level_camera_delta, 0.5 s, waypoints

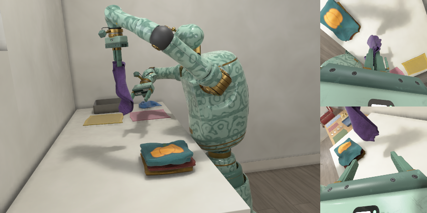R -134 272 1414, -29 48 -83, -90 16 41, 90. L -194 68 1251, 0 100 -1, -71 1 71, 5. Base. Camera 1282, -1 22 98, 100 6 0

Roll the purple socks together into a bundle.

L497502508500532500495 B500500500
